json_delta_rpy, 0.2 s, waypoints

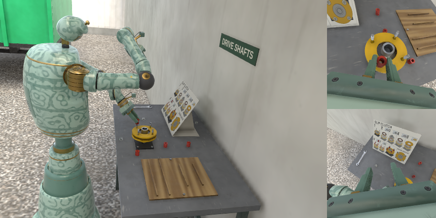R 454 -76 504, 65 26 -71, 38 -93 0, 46. L 412 -144 143, 50 -50 -71, -70 -71 0, 23. Base. Camera -274 -1474 890, 50 77 -40, 85 -51 10

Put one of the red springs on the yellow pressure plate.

{"right": {"position": {"x": 0.0, "y": 0.1, "z": -0.1}}, "left": {"position": {"x": -0.5, "y": -0.5, "z": -19.5}, "grip": 0.18}}
